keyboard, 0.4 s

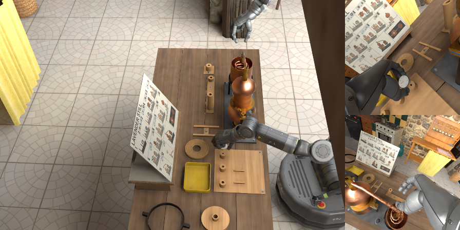R 252 1221 1523, -1 95 -32, -100 1 6, 27, tips 15 25 125, 24 68 125, 6 67 125, -10 41 66, -21 39 60. L 153 1547 1154, -2 100 0, 94 2 -34, 32, tips 14 -22 124, 24 -69 125, 7 -69 125, -10 -41 57, -22 -42 51. Base. Camera 1636, -4 75 66, 100 5 0

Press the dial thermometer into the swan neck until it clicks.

R> x1 L> d12 r83 w23 x15 ring 0 -2 -1
